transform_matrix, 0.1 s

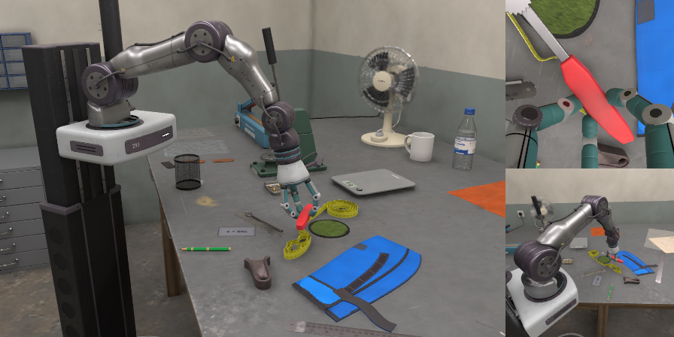R 553 67 946, 25 3 -97, 55 -82 11, 21, tips 0 -14 121, 21 12 124, -12 7 121. Camera 911 -846 1386, -44 84 -32, 88 47 -1
matrix: 0.795 0.554 0.247 0.553 0.565 -0.825 0.032 0.067 0.222 0.114 -0.968 0.946; gripper: 0.021; thumb: 0.000 -0.014 0.121; index: 0.021 0.012 0.124; middle: -0.012 0.007 0.121

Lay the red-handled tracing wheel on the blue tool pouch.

matrix: 0.790 0.492 0.367 0.597 0.521 -0.853 0.021 0.036 0.324 0.175 -0.930 0.948; gripper: 0.007; thumb: 0.001 -0.007 0.118; index: 0.001 -0.002 0.113; middle: -0.003 0.008 0.118
